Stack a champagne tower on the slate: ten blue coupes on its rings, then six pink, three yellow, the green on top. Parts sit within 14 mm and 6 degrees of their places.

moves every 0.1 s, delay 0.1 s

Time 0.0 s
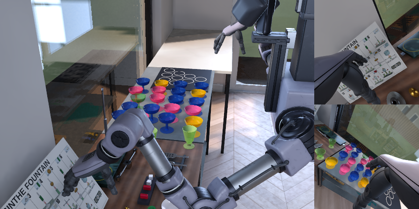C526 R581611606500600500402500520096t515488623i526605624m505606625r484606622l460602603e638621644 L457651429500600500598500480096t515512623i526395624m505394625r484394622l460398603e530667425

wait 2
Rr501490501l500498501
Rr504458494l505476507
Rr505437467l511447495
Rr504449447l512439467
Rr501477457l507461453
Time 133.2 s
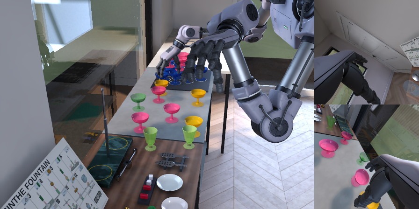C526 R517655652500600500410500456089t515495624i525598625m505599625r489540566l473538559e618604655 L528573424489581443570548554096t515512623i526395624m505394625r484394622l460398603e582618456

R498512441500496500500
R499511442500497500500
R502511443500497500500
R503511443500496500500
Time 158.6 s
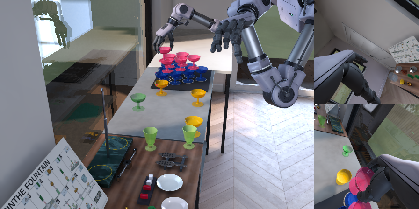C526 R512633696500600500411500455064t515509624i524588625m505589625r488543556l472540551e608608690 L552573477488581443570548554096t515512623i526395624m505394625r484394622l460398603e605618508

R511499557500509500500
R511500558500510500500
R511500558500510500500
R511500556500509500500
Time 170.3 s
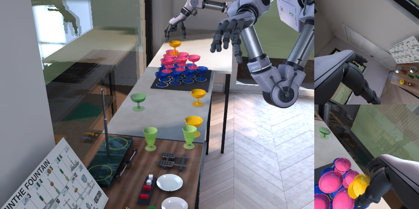C526 R530628735500600501402500480087t515496624i525598625m505598625r489540566l473538560e633586720 L552573477488581443570548554096t515512623i526395624m505394625r484394622l460398603e605618508

R514506445499488500500
R514511445499487500500
R514516445499487500500
R513521446499487499500
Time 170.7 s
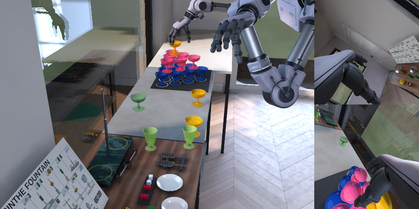C526 R535631715500600501406500465088t515495624i525598625m505598625r489540566l473538560e639587720 L552573477489581443570548554096t515512623i526395624m505394625r484394622l460398603e605618508

R513523448500487500500
R513524449500487500500
R513525449500487500500
R512525448499487500500
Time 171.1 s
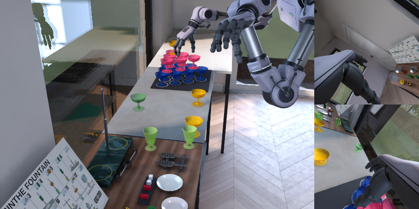C526 R541640693500600501414500448088t515495624i525598625m505598625r489540566l473538560e641601710 L552573477489581443570548554096t515512623i526395624m505394625r484394622l460398603e605618508

R512525449499488499500
R513525450500488499500
R512524450500487500500
R513524449500487500500
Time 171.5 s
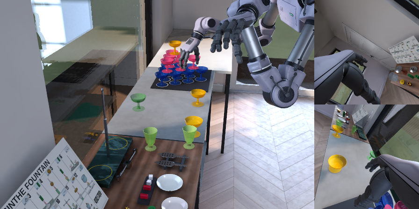C526 R546651672500600500425500434088t515495624i525598625m505598625r489540566l473538560e641619689 L552573477488581443570548554096t515512623i526395624m505394625r484394622l460398603e605618508

R513524450500488500500
R512524452500488500500
R511521457500488499500
R508516467500490499500
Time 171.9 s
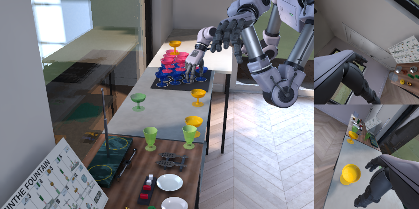C526 R551661651499600500438500421088t515495624i525598625m505598625r489540566l473538560e642628663 L552573477489581443570548554096t515512623i526395624m505394625r484394622l460398603e605618508

R506511477500493500500
R503506489500496500500
hold
hold
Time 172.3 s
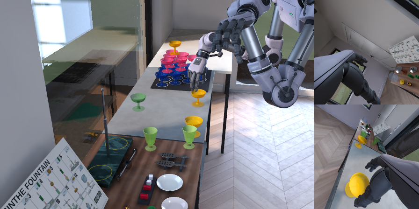C526 R554666640500600500447500415088t515495624i525598625m505598625r489540566l473538560e642630649 L552573477489581443570548554096t515512623i526395624m505394625r484394622l460398603e605618508

hold
R500514500
R500526501t500503500i500498500m500498500
R501527500t500507500i499495500m500495500
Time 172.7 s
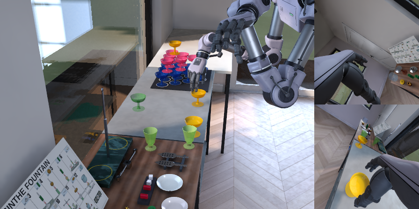C526 R553667640500600500447500415088t515495624i525598625m505598625r489540566l473538560e642630650 L552573477488581443570548554096t515512623i526395624m505394625r484394622l460398603e605618508

R500518500i499495500
R499509500t500506500i500495500m500495500
Rt500506500i500495500m500495500
R500500500t500506500i499495500m500495500
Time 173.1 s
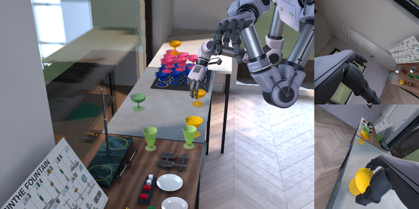C526 R554676640500600500447500415076t515502624i525593625m505593625r489540566l473538560e642630649 L552573477488581443570548554096t515512623i526395624m505394625r484394622l460398603e605618508

Rt500506500i500495500m500495500
Rt500501500i500499500m500495500
Rt500504500i500498500m500499500
Rt500510500i500496500m500497499r500500498l500500498
Rt501516500i499493500m500495499r500500497
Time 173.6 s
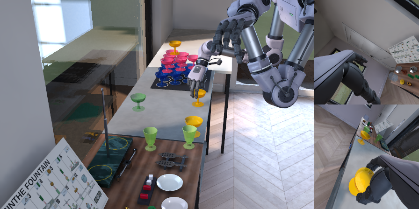C526 R554676640500600500447500415069t515505624i524589625m505588625r489540566l473538560e643630649 L552573477488581443570548554096t515512623i526395624m505394625r484394622l460398603e605618508

Rt501516499i499492500m500493499l500500497
R500498500t501516499i499491500m500492499r500500497
R500490500r500500497l500500498
R500480500m500491499l500500498
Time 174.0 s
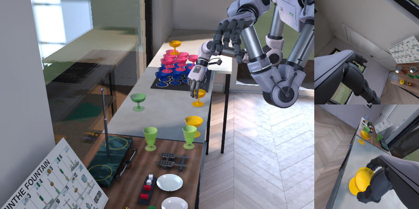C526 R554676640500600500447500415065t515509624i524589625m505589625r489540563l473538557e643630649 L552573477488581443570548554096t515512623i526395624m505394625r484394622l460398603e605618508

R499469501i499491500r500500497l500500498
R500465501
R500476500r500501497l500501498
R500490500
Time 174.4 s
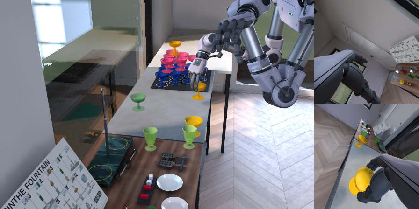C526 R553665641500600500447500415065t515508624i524588625m505588625r489540559l473538554e642630650 L552573477488581443570548554096t515512623i526395624m505394625r484394622l460398603e605618508

hold
R500500500r500501498l500501498
hold
hold
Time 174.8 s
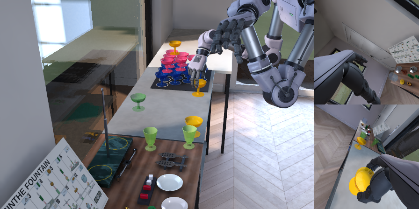C526 R554662641500600500447500415065t515508624i524588625m505588625r488542556l473539552e641630650 L552573477488581443570548554096t515512623i526395624m505394625r484394622l460398603e605618508

hold
R499500499
hold
hold
hold
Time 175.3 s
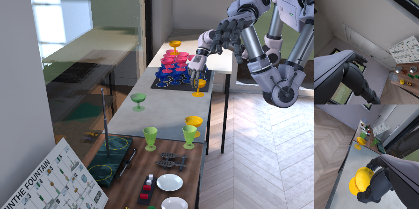C526 R553662640500600500447500415065t515508624i524588625m505588625r488542556l472539551e641630650 L552573477488581443570548554096t515512623i526395624m505394625r484394622l460398603e605618508

R499494514
R498487528
R496481543
R495478549
